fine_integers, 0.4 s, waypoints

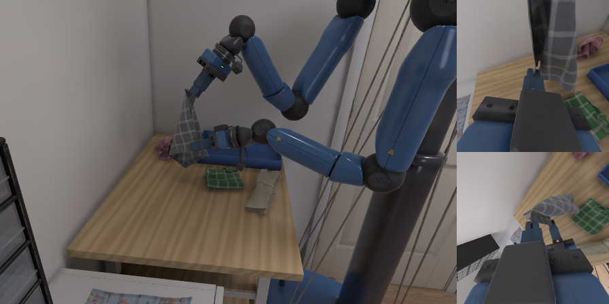R 560 -65 340, 57 14 -81, -55 -67 -50, 3. L 553 -27 177, 89 -26 -38, -40 -85 -35, 2. Base. Camera 480 828 583, -3 -90 -44, -100 0 6
55976,-6466,34024,-24782,10320,-7001,254,55264,-2705,17675,-24256,8489,-17168,198,0,0,0

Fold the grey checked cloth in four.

55955,-6686,33880,-25218,9597,-7174,371,55244,-2403,17787,-24254,8723,-16961,345,-14,-1,0
